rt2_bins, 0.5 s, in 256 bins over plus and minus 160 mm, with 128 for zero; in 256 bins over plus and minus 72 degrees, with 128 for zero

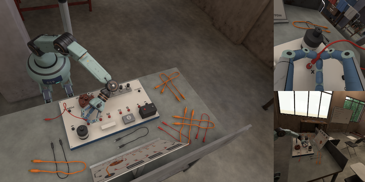R 612 140 89, 46 -80 -40, -86 -51 2, 10, tips 0 -15 131, 10 5 131, -10 6 131. Base. Camera 1153 115 1047, -52 32 -79, 40 91 10

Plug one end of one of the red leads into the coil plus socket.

0 130 129 120 123 130 132 255 128 128 128 128 128 128 128 128 128 128 128 128
